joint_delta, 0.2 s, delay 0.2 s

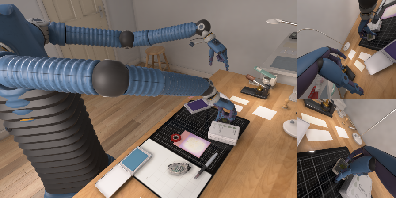R joints 91 22 -122 64 -120 44 -99, 977 -186 27, 3 0 -100, 97 -24 3, 33, tips 14 7 145, 14 75 142, 6 35 74, -9 33 64. L joints 72 14 -52 48 76 -62 -46, 1031 81 198, 19 -2 -98, -44 89 -11, 74, tips 15 21 141, 15 -103 142, 6 -34 81, -9 -32 71. Torso joints 398. Camera 638 -938 731, -3 82 -57, 99 -5 -12

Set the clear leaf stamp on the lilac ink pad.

R533511505551502517486485t501525502i502476493m501500495r500501495 L500501500501500500500501t500500500i500501500m500500500r500500500
